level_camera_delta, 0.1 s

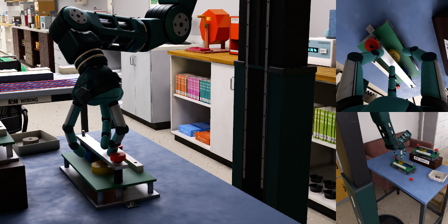R -136 265 887, 0 100 0, -80 0 61, 52, tips 0 -30 151, 31 18 152, -31 18 152. Base. Camera 1202, 0 21 98, 100 1 0

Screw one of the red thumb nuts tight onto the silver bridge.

R524501497500499500502t500496501i500500500m500500500 B500500500
